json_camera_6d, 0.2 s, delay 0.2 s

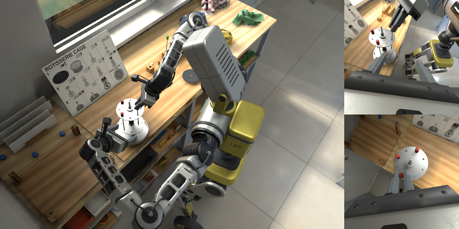R -151 -39 1232, -55 49 68, 0 -81 58, 12. L -187 73 1120, 39 -22 89, 85 47 -26, 80. Base. Camera 1276, 7 -58 -81
{"right": {"position": [-0.151, -0.039, 1.232], "rotation": [-0.835, -0.322, -0.446, 0.002, -0.812, 0.583], "gripper": 0.012}, "left": {"position": [-0.187, 0.073, 1.120], "rotation": [0.359, -0.859, -0.366, 0.846, 0.465, -0.262], "gripper": 0.080}, "base": [0.000, 0.000, 0.000]}

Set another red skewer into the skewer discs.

{"right": {"position": [-0.153, -0.015, 1.266], "rotation": [-0.835, -0.322, -0.446, 0.002, -0.812, 0.584], "gripper": 0.000}, "left": {"position": [-0.187, 0.073, 1.120], "rotation": [0.359, -0.858, -0.367, 0.846, 0.465, -0.261], "gripper": 0.080}, "base": [0.000, 0.000, 0.000]}
